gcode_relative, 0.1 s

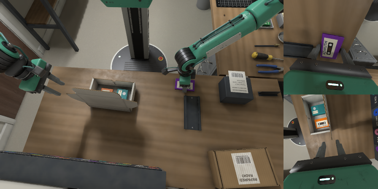R 629 -201 212, 0 31 -95, 100 -5 -2, 35. L 471 329 16, 1 18 -98, -100 5 0, 71. Base. Camera 857 179 752, -38 -9 -92, -10 99 -5

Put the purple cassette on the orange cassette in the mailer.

T2 G91 G1 X0.0 Y0.0 Z0.0 A0.0 B0.0 C0.0 S55.4
